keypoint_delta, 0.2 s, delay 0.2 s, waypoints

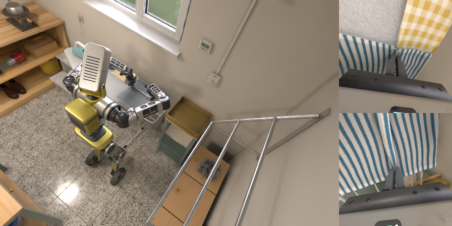R 75 1291 1068, 13 97 21, 54 -25 80, 4. L -127 1280 1204, 14 97 20, 54 -24 80, 4. Base. Camera 2195, 14 80 58, 98 -18 0

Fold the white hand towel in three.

R497501496509497508503499500 L496501497506496509502500503 B500500500
